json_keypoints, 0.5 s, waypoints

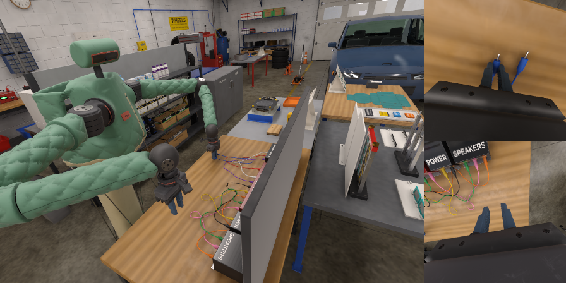R 541 -568 282, 0 0 -100, -41 -91 0, 26. L 601 131 15, 0 0 -100, 44 90 0, 12. Base. Camera 755 -1054 814, -12 86 -49, 99 8 -10
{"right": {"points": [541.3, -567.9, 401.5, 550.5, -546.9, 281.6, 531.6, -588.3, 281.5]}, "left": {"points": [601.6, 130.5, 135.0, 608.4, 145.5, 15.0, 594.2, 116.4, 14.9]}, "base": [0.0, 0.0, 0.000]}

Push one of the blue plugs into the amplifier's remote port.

{"right": {"points": [540.9, -566.9, 402.0, 550.0, -546.3, 282.0, 531.1, -587.7, 282.1]}, "left": {"points": [602.7, 131.2, 181.1, 607.4, 140.4, 61.1, 598.5, 122.1, 61.1]}, "base": [0.0, 0.1, 0.000]}
